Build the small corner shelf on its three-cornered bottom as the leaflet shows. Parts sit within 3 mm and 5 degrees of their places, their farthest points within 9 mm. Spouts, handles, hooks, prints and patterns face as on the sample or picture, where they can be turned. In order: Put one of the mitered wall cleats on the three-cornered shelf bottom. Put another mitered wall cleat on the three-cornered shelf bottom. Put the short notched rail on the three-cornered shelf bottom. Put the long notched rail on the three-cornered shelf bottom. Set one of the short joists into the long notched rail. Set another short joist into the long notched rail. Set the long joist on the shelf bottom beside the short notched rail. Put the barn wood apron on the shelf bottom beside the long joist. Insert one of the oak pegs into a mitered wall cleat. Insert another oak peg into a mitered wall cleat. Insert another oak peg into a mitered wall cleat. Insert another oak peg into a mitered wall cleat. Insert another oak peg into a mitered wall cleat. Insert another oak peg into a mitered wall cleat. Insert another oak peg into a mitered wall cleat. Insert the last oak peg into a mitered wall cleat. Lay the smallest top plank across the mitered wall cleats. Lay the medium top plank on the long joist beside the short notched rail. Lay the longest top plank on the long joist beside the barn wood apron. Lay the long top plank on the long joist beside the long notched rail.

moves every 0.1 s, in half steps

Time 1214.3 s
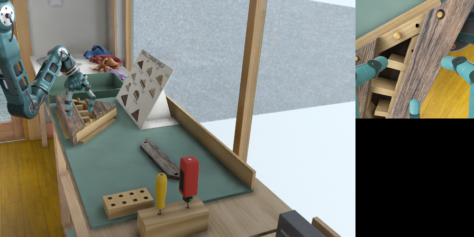C523 R402659624496600497402495480094t500445652i548527653m452528653e366635570

R616510431498528497500
R617512432498528497500
R619514434498528497500
R616516434500526497500
R617518432500526497500
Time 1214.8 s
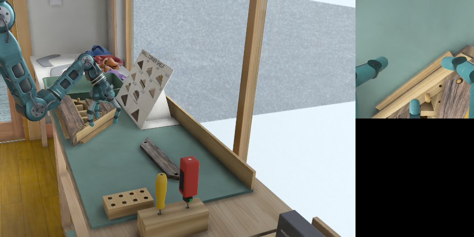C523 R428662608496600497400496503094t500445652i548527653m452528653e375634567

R616518434499528496500
R617520432499528496500
R616520431499526496500
R616518431500526497500
R615518429502526496500
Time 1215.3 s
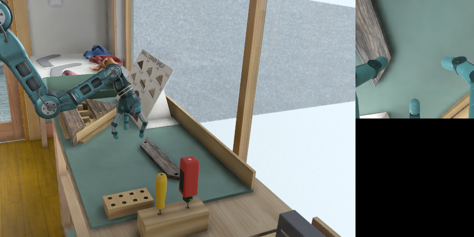C523 R458667591497600498404497526094t500445652i548527653m452528653e390630566

R615518429501526494500
R611516427501526494500
R603512431501524494500
R591510438502522496500
R570508453502516496500
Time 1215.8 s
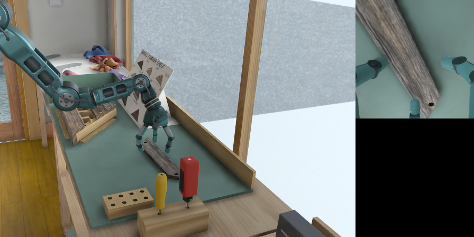C523 R487671571498600500413499549094t500445652i548528653m452528653e409620563

R548504467502510496500
R523502484
R508500497499502498500
hold
hold
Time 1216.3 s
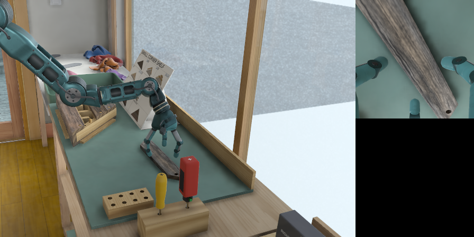C523 R494672566500600501415499553094t500445652i548528653m452528653e414616562

hold
hold
R500514500
R501530502
R501534502
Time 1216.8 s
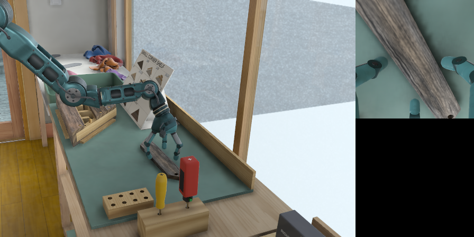C523 R494676566500600500415500553094t500445652i548528653m452528653e414616562

R501528502
R500516500
hold
R500500500
Rt500503500i498499500m502499500
Rt500509500i493496500m507496500
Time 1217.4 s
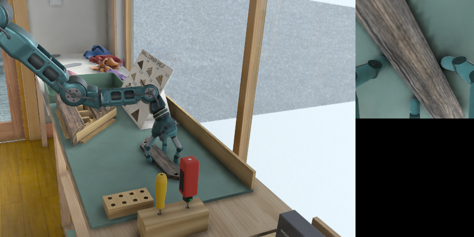C523 R494679566500600500415500553092t500446652i547527653m453527653e415616562

R500500500t500512500i490494500m510494500
Rt500507500i494497500m506497500
Rt500502499i496498499m503498499
Rt500506499i489494498m508495498
Rt500510498i484491497m514492497
hold
Rt500513498i482489496m515491497
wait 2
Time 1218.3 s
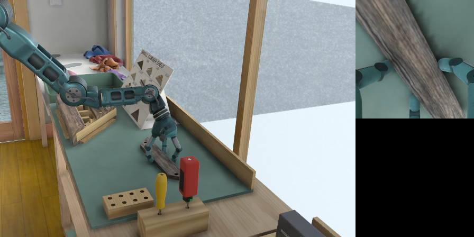C523 R494679566500600500415500553075t500456652i543525652m462522652e415616562

R498482501502502499500
R497464505503506498500
R485446522515516496500
R471438541526528494500
R455434556536538494500
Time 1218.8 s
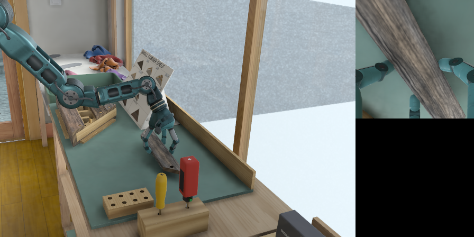C523 R491669571504599510421497562074t500456652i543525652m462522652e411619562

R443434563545544495500
R437438565549546497500
R434440565550546496500
R433444561552544497500
R432446556553544499500
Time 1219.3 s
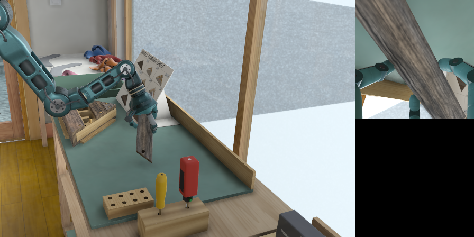C523 R476653588520587545449470581074t500457652i543525652m462522652e399627561

R434450552554542501500
R437452550552542502500
R440450547555542505500
R442448546556540507500
R445446546556538509500
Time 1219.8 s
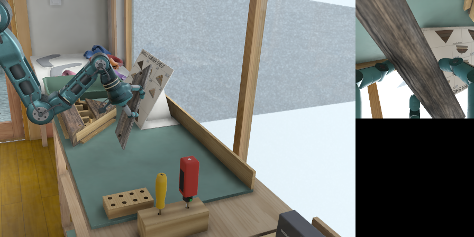C523 R462641600539563567477436573074t500457652i543525652m463522652e384634558

R446446545554536513500
R451448544555536518500
R452452543555534521500
R451460541551534526500
R448472541547534534500
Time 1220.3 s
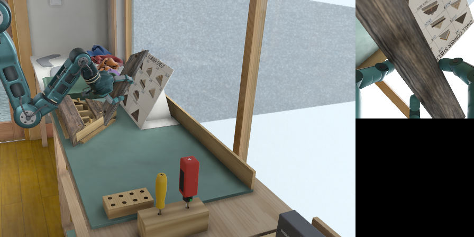C523 R450627612556535575507408538074t500457652i543525652m463522652e373636557

R447492542539536540500
R446510545533536545500
R443530548524538550500
R442546549515540552500
R443554548508540552500
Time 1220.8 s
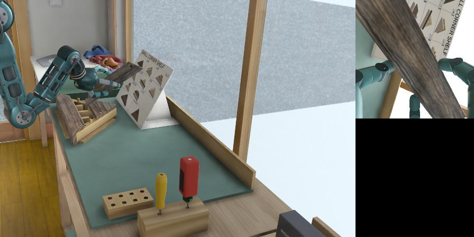C523 R434630624567540562552415498074t500457652i543525652m463522652e367637557

R445554546507540553500
R448552547504542553500
R448550547499542554500
R448548547497540554500
R449544545493538556500
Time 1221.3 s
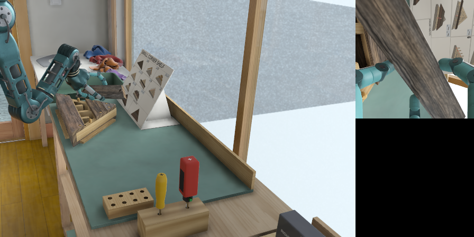C523 R420645636560570538580447472074t500457652i543525652m462522652e370636566

R449540545491536556500
R448534541489534557500
R447528537485532558500
R449520533482530558500
R453516527480526552500
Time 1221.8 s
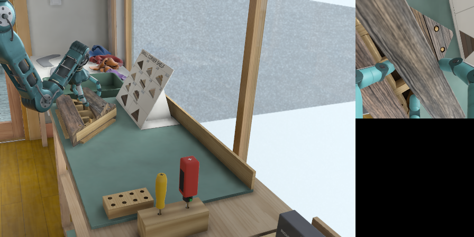C523 R406654646526596514585484450074t500457652i543525652m463522652e377630580

R458514521480522546500
R467520513485516535500
R480524503489510522500
R489518499495504509500
hold
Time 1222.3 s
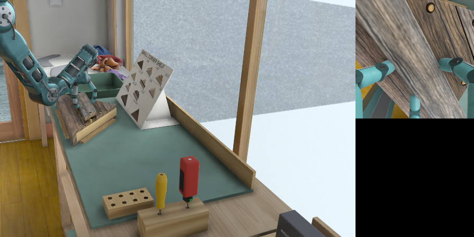C523 R398659648500600500580500440074t500457652i543525652m463522652e380627586

hold
hold
R500506500500498500500
R499514498
R499520498
